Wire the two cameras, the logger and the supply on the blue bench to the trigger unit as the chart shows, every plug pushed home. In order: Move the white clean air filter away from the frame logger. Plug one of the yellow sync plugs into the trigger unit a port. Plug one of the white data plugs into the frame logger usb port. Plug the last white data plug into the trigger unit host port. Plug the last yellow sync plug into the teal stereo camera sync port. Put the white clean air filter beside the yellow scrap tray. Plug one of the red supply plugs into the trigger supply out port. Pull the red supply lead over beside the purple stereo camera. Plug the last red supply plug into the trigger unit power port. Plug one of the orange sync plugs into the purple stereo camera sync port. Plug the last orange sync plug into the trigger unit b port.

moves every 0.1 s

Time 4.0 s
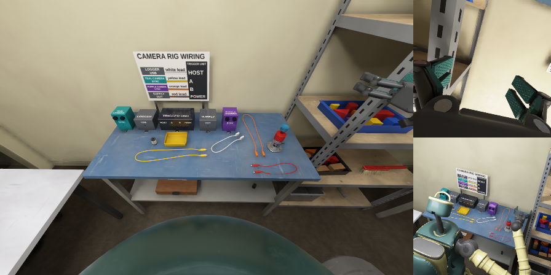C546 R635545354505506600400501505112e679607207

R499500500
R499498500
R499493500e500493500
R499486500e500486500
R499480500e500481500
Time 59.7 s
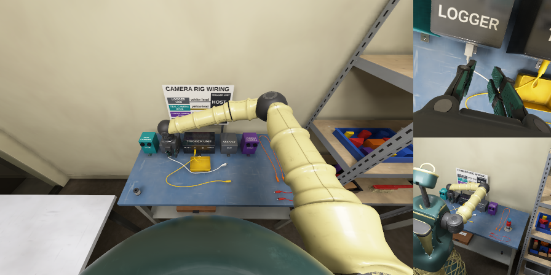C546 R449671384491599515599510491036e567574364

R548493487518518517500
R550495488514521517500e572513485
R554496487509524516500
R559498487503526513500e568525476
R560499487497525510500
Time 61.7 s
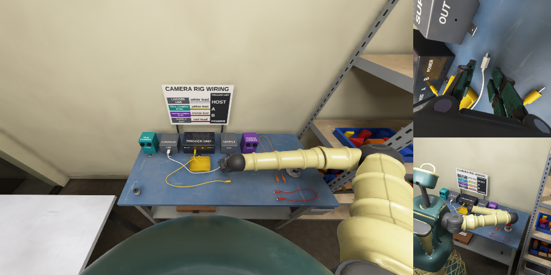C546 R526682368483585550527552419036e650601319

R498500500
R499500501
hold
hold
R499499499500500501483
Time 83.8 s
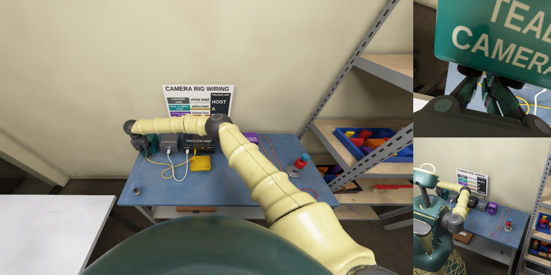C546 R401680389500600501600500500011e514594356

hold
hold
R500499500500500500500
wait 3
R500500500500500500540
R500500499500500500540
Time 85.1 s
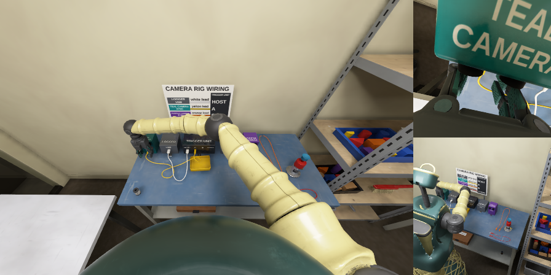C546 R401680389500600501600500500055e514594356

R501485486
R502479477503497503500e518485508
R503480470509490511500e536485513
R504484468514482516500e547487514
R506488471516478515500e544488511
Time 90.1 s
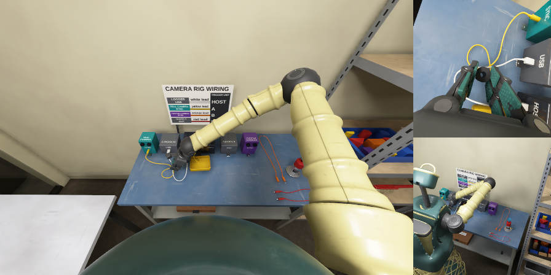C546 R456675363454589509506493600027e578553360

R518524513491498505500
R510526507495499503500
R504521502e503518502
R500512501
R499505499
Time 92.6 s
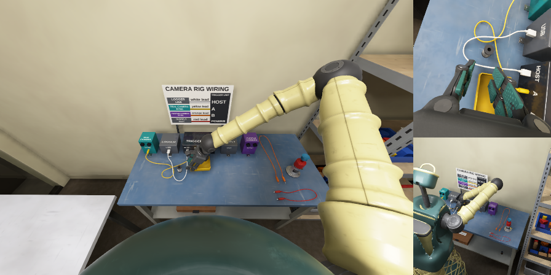C546 R481671362457590510506492599040e598545353

R554495487518503484500e531497487
R558496487522505481500e523497490
R558495488521504483500
R559495487515503485500
R560496486503501487500
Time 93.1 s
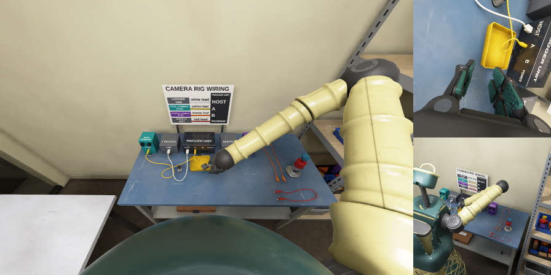C546 R512668355484590540504460591040e614542346

R561497485493500488500
R560498485488499490500e524464472
R559499484486499491500e524467470
R560500484487499492500e524470469
R560501485489499494500e525475468
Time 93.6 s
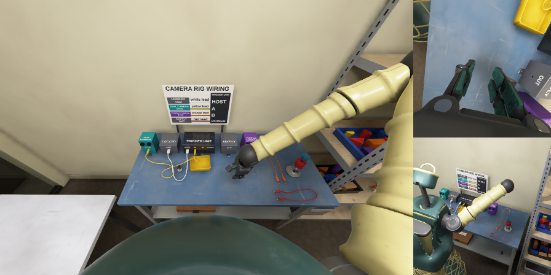C546 R545668346497598521497479598040e628526330

R559502485490498495500e527480467
R559503485492498496500
R560504485493498497500
R560504485494498498500e531490460
R560504485495499499500
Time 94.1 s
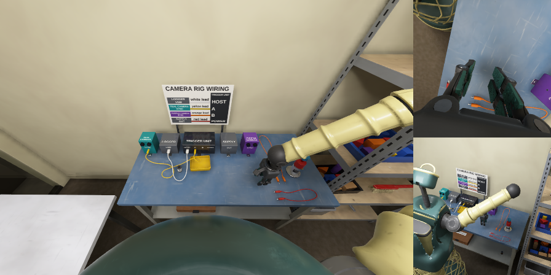C546 R577670338500600508492492599040e646519309

R560505484495499499500
R559508485494499498500e517492468
R555512487495499497500e514497476
R540517490496499498500e510504489
R524518494
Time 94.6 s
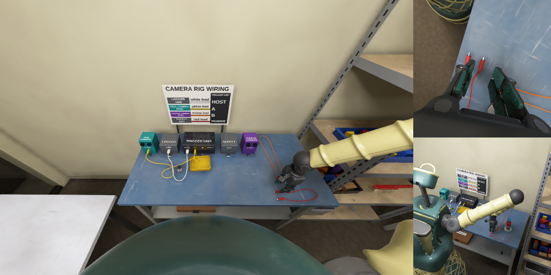C546 R603676331501600500490500600040e656518293

R511511498
R504503499
hold
hold
hold
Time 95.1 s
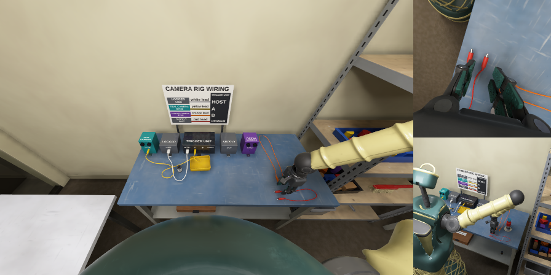C546 R605678330501600500490500600040e657519293

hold
R499500501
hold
hold
R499502500500500500486
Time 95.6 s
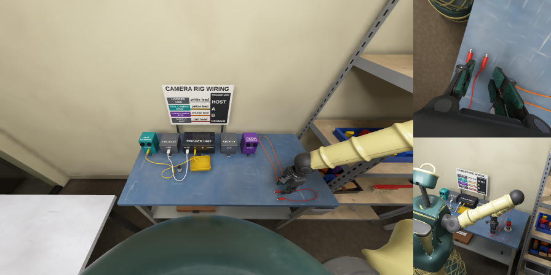C546 R605678331502600500490500600040e657519293

R501512500
R503523501
R503524500
R501519500e506520505
R499512500e506515502
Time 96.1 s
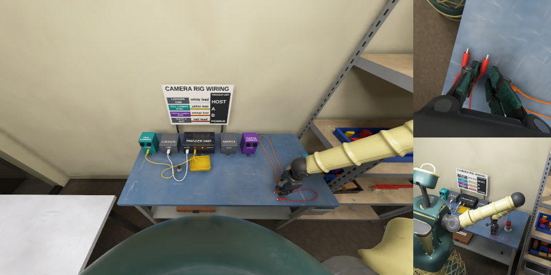C546 R606689331501600500490500600026e658528298

R499508499e503510502
R499504500e502505501
Re501502500
hold
hold
R499501499500501499490
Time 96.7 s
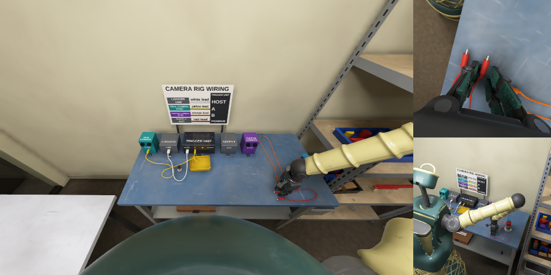C546 R606690331501600500490500600026e659530298

R499501499500501499490
R500501499500500500490
R500501500500500500492
R500501500500500500493
R499500500500500500494
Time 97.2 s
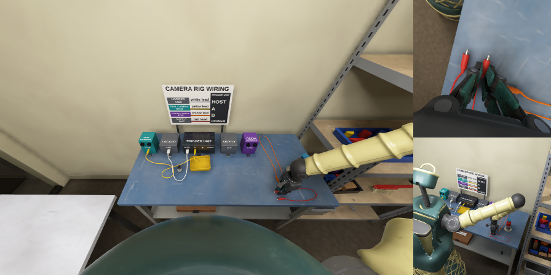C546 R606690331501600500491500600011e659530298

R499492500500500499494
R497477501500500499495
R488463503501503499500
R475455505503510499500e494472486
R461460508504518500500e497485492
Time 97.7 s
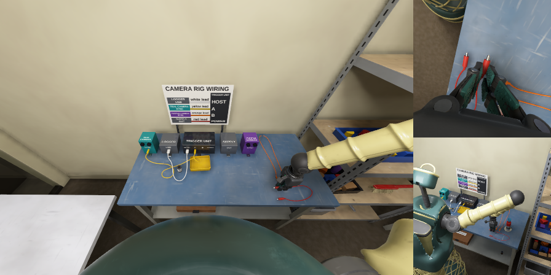C546 R600676332503600503497497600011e657520294

R451473510504526501500e495500509
R445486513503531503500
R443494514503533504500
R444497515504533504500
R448498519507532505500e484522534
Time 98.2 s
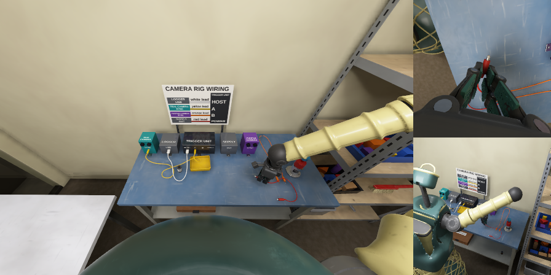C546 R572668339503600508551492586011e649524308

R453499524511531506500e490527528
R459500530515529508500e494532524
R463501536516529509500e497534522
R468502542514529511500
R473504544506528510500
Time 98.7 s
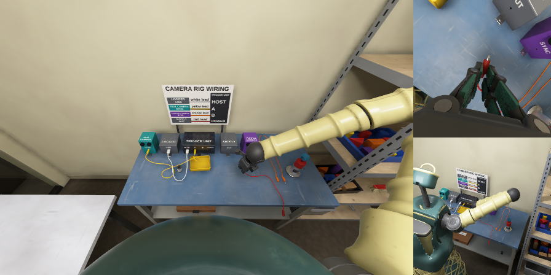C546 R551668356500595530590487542011e644539322

R480506543492527508500
R483510543482525506500e472505526
R483515545479521503500e466511531
R486520541481516501500e469519530
R491522532489509501500
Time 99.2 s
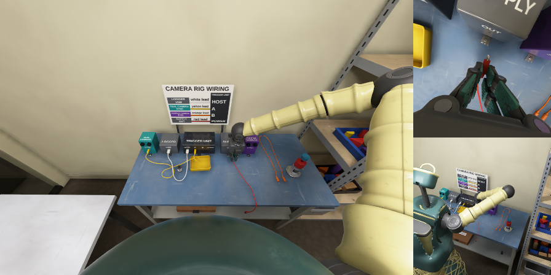C546 R542675379501600502600499503011e629545337

R496520519496504501500
R499510507
R500502501
R500499500
hold
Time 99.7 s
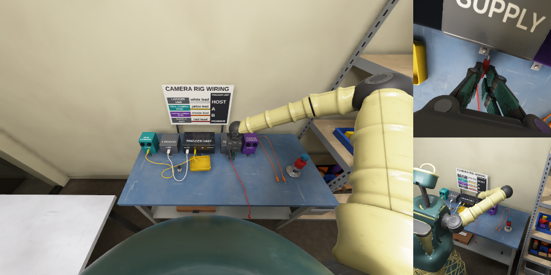C546 R541680385500600499600500499011e625550341

hold
hold
R499500500
R497500502
R495500503
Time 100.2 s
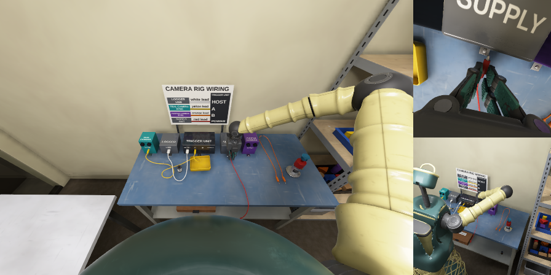C546 R540680385500600499600500499011e625550341

R494500503
R496500504
R498500505
R500500505
R500500504
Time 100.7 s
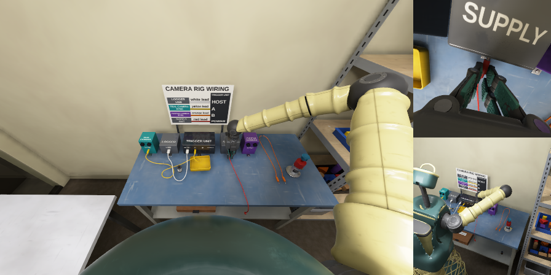C546 R539680387500600499600500499011e623550342

R500500504
R500500505
R500500505
R500500506
R500500507
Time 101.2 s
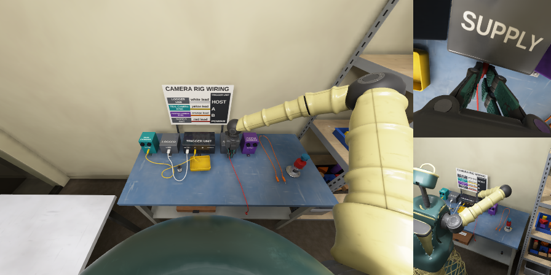C546 R539680389500600498600500499011e622550343

R500500508e499503501
R500500509e500505501
R500500508
R500500508
hold
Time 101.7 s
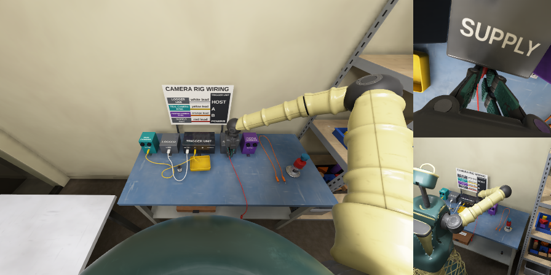C545 R538680391500600498600500499011e622552344

R500501501500500500500
hold
hold
hold
hold
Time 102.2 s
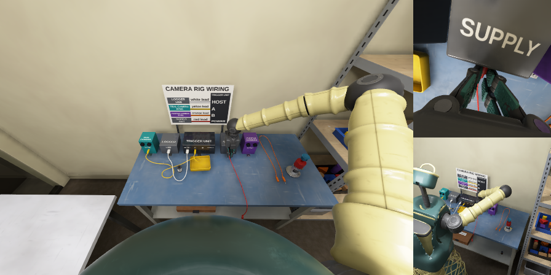C546 R539680390500600498600500499011e622551343

hold
hold
R500500500501500500500
R500500498
hold
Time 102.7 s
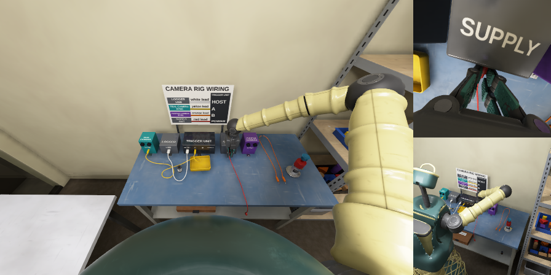C546 R539680390500600499600500499011e623551343

hold
hold
hold
hold
hold
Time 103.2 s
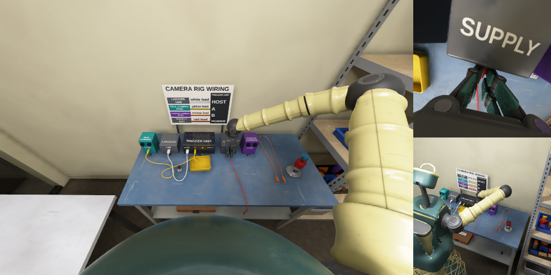C546 R539680390500600499600500499011e623551343

hold
hold
hold
hold
hold
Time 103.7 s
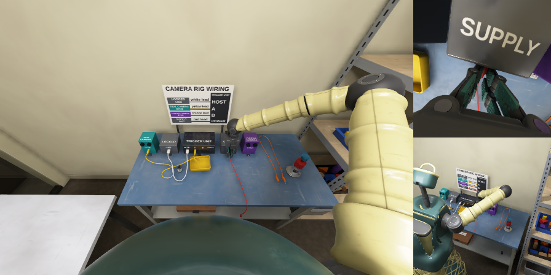C546 R539680390500600499600500499011e623551343

hold
hold
hold
hold
hold
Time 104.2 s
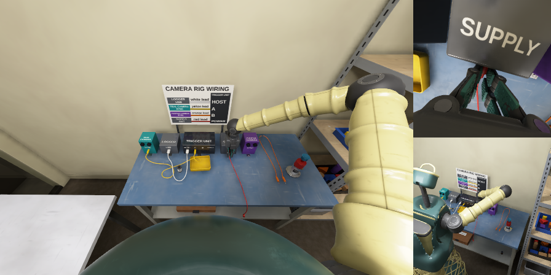C546 R539680390500600499600500499011e623551343

hold
hold
hold
hold
hold
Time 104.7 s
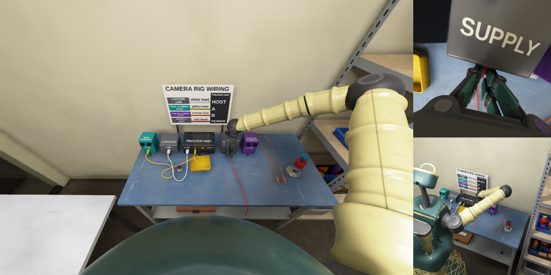C546 R539680390500600499600500499011e623551343

hold
hold
hold
hold
hold
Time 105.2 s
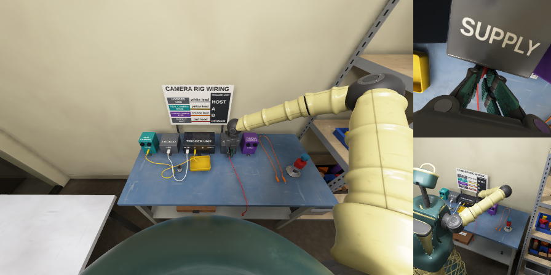C546 R539680390500600499600500499011e623551343

hold
hold
hold
hold
hold
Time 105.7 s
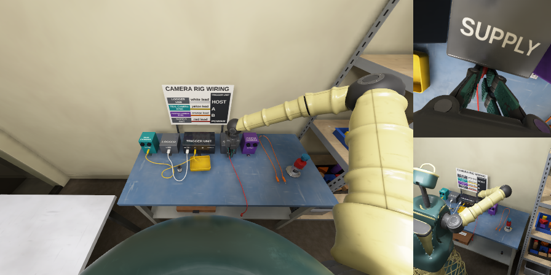C546 R539680390500600499600500499011e623551343

hold
hold
hold
hold
hold
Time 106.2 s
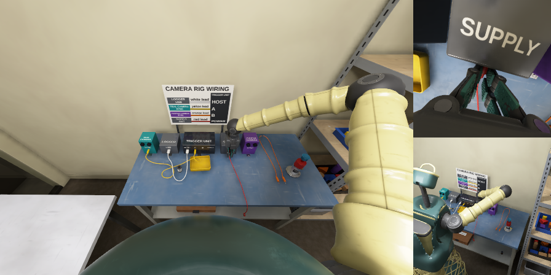C546 R539680390500600499600500499011e623551343

hold
hold
R500500498499500499521
hold
hold
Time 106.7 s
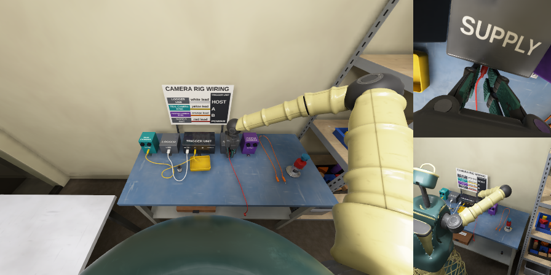C546 R539681390501600498600499500029e622551343

hold
R500498499
R500490491
R502481480502500500500
R505477468509500501500e521477480
